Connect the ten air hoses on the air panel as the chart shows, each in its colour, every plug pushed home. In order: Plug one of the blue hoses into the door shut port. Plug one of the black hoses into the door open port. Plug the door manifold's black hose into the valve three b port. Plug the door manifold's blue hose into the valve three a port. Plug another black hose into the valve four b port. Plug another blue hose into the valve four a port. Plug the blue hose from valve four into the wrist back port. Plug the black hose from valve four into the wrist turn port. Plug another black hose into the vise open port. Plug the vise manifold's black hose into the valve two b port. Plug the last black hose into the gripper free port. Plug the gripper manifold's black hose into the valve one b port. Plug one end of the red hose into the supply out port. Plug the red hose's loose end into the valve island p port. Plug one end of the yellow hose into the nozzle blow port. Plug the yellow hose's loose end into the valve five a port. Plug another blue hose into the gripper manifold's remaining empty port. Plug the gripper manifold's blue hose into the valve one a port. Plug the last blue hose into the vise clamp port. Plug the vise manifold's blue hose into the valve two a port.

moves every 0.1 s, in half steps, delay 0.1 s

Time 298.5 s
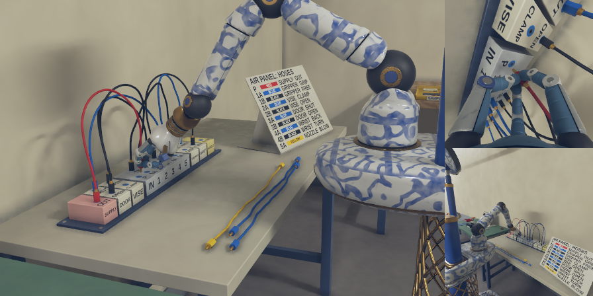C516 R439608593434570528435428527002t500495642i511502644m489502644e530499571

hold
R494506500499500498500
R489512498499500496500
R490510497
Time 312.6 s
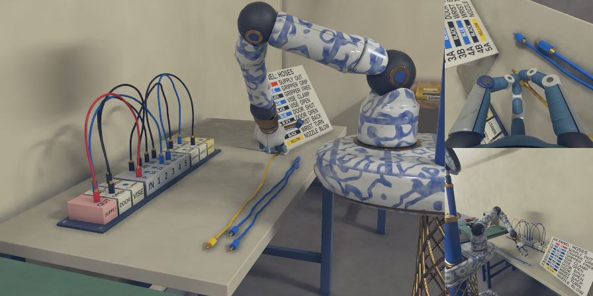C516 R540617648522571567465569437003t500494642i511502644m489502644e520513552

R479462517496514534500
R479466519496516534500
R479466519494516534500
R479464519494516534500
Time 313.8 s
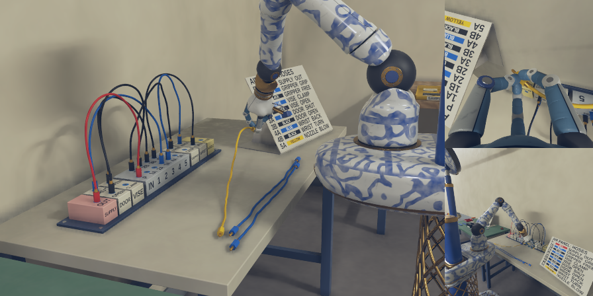C516 R523601661485583553411512456002t500495641i511501644m489502644e540487574

R468500527487518533500e528498551
R466498528484516532500e528500551
R465500526484516532500e526504550
R468500527484518530500e522508545
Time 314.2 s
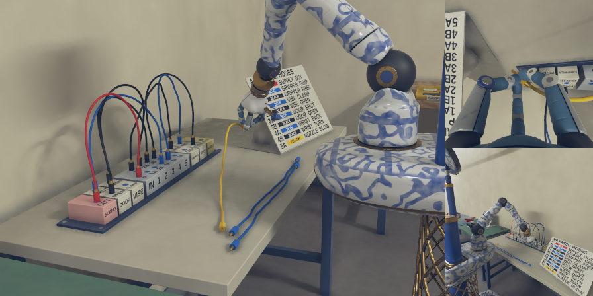C516 R515601667472583547406486469002t500495641i511501645m489503644e546487584

R468500527482518531500e518512542
R465500526482516531500
R468500527482516531500
R468500527479516529500
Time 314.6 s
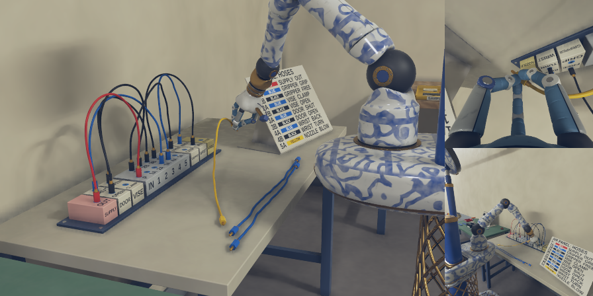C516 R507601673459581542409462485002t500496641i511501645m490503644e550489594

R468502527479516529500
R466502528479516529500
R464502529479516529500
R466504528479516528500
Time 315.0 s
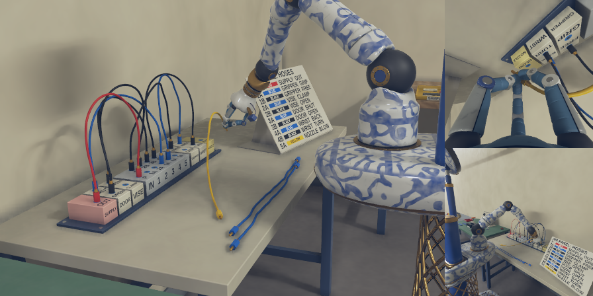C516 R499601679447577535419442504002t500496641i511501645m490503644e552494602

R467506526478514526500
R465508526479512523500
R459514527484510519500
R454520526488508513500
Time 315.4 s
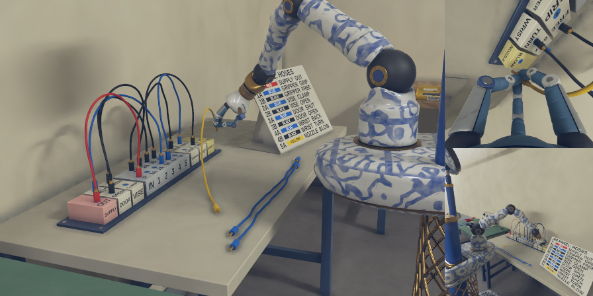C516 R491602685437572529431431522002t500496641i511501645m489503644e552502609

R453520522495504508500
R455518517
R463514514501500502500
R474508510
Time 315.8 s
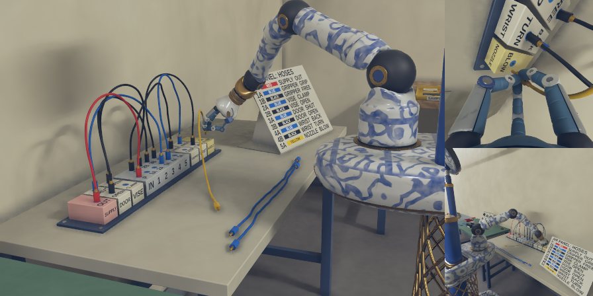C516 R481606689434570528436428526002t500496641i511501645m489503644e549512613

R487504505
hold
hold
hold
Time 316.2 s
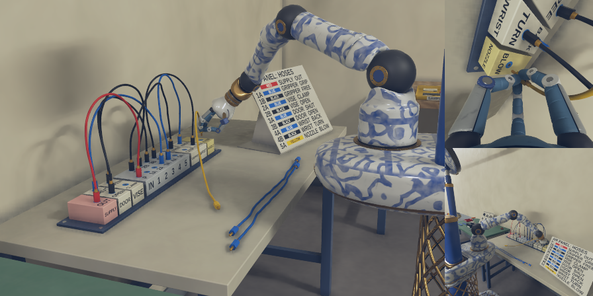C516 R479607690433569528436428526002t500496641i511501645m489503644e548516613

hold
hold
hold
R498508501493500503500
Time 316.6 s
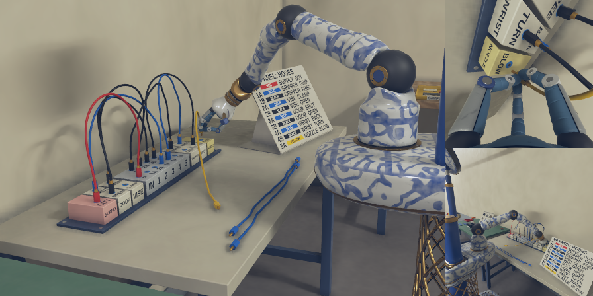C516 R479607690433569528436428526002t500496641i511501645m489503644e548516613

R498516501487500505500
R498514501490500506500
R500508500
hold
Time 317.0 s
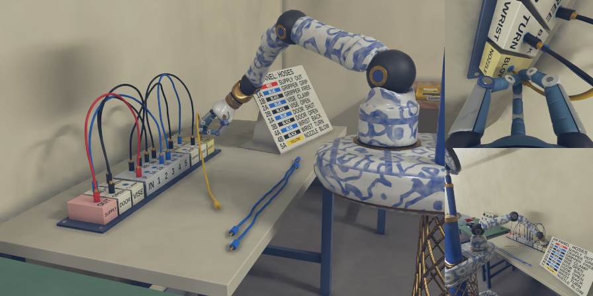C516 R478610690431569523438428531002t500496641i511501645m489503644e548519615

R500504500
R500506500
R500506500
R500506500
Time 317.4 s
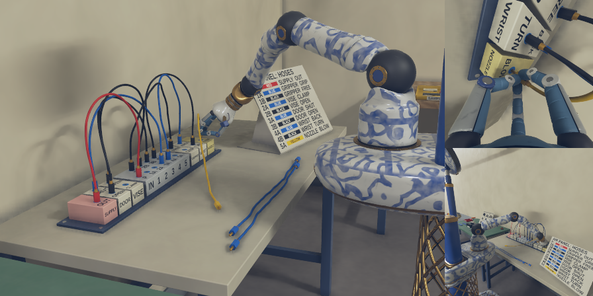C516 R478611690431569523438428531002t500496641i511501645m489503644e548520615

R500506500
R503504501
R503504503
hold
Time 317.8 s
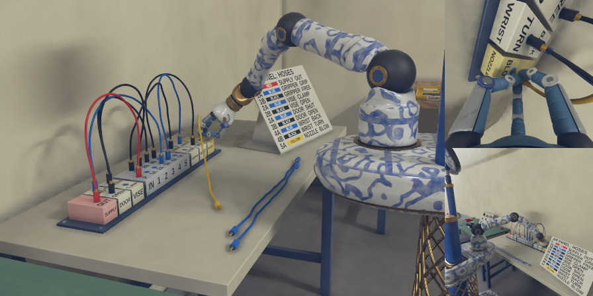C516 R478612690431568523438427531002t500496641i512501645m489503644e548521616

hold
hold
R503504501499500496500t500514491i470488476m529487477
R503506501497500493500t500515489i468488474m530486475
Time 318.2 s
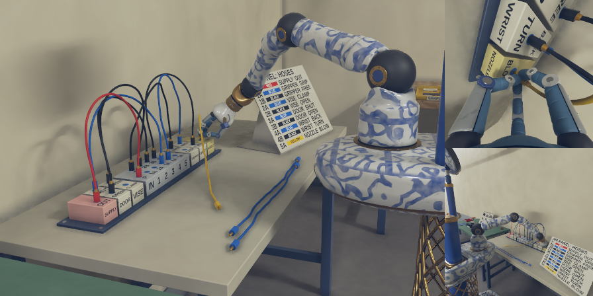C516 R478612690431569523438428531002t500496641i512501645m489503644e548521616

R504508500496502491500
R504510500496502489500i468487473
R504512500496500489500t500513491
R504514500496500489500
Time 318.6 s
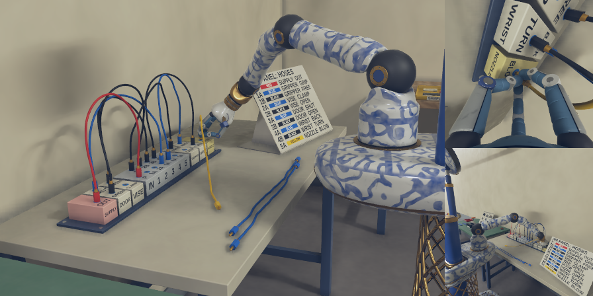C516 R479613690435573521434432533000t500499639i512502645m490504645e546522615

R504516500496500489500t500511492
R503516501496500489500
R503518501496500491500t500510493
R504522500
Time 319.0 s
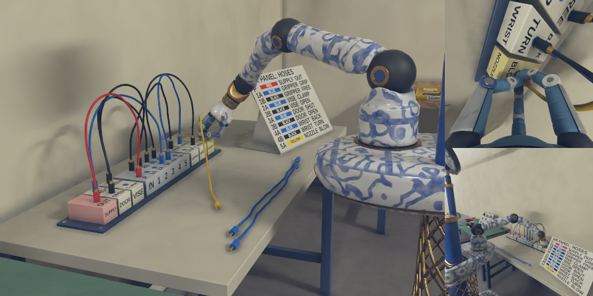C516 R479614690440577519430437534000t500500638i512502645m490505645e544525614

R506520500
hold
hold
R503514501m529483474
R500516500
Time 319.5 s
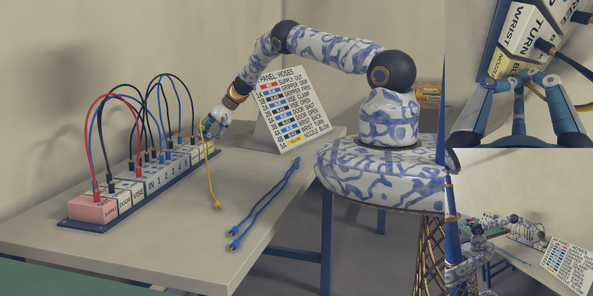C516 R479615691440578519430437534001t500501638i512503645m490506645e544526614

hold
R500518500
hold
R500520500
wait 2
R500512500t500508494i468485473m529483475
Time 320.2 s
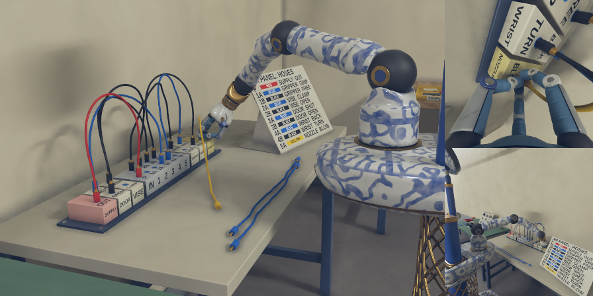C516 R479615691440578519430437534001t500502638i512503645m490506645e544526614

R500504500t500502499i475489482m522487483
R502496499t500489505i491499494m506496495
R504486499t500480508i504506500m494503501
R515478494t500481508i506507501m492505502
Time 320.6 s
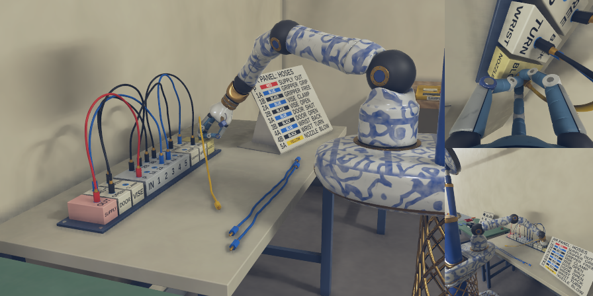C516 R479615691441578519430438535000t500499639i512502645m490505644e544526614

R526472490i506508502m492506503
R538474483i504505502m496503502
R549476477499502498500i501502501
R552478469500506500500
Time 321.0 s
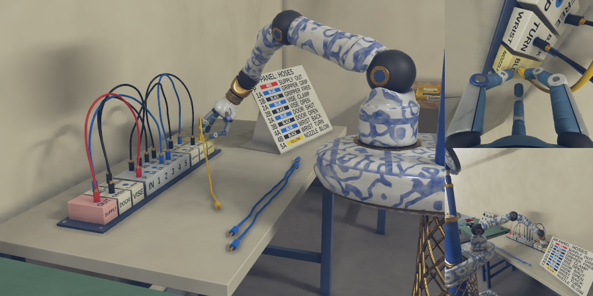C516 R484610688441578519429438535024t500481646i518510646m482510647e545517612

R548484462498510501500i499499500m501500500
R533488457496516501500
R516490453497522503500
R504492449499526503500
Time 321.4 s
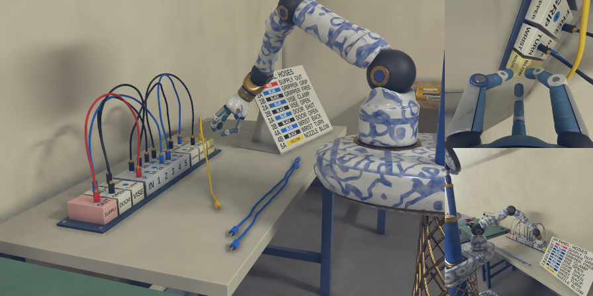C516 R494606681442578524433438541024t500480647i517510647m483510647e549504607

R499492442499528498500
R497492432502526493500
R496492424503522486500
R497492420507516478500
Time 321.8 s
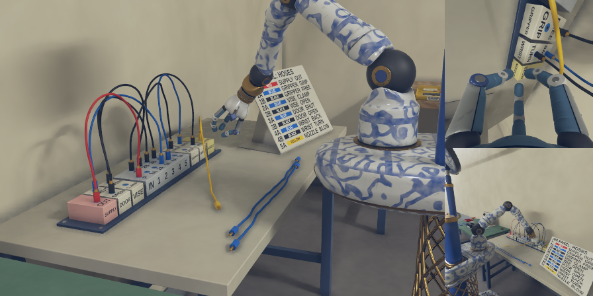C516 R494604669448578535442438553023t500480647i517510647m483510647e548494598

R495494414511510472500
R492498413513504467500
R490500414516500464500
R492500413514500465500
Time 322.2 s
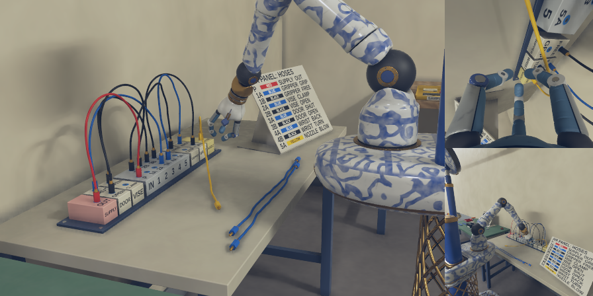C516 R494603651466583544436445554023t500480647i517510647m483510647e542488580

R490498414511504468500
R490500418506512472500
R489502423500518477500
R490500431492522484500
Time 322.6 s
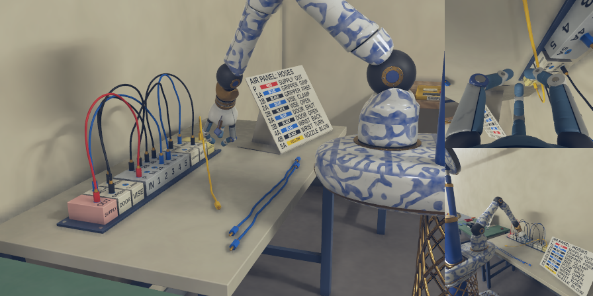C516 R493603632488585551426458553023t500480647i517510647m483510647e540486569

R492500441487524488500
R492500447484526491500
R492500452480526493500
R494500457478526493500
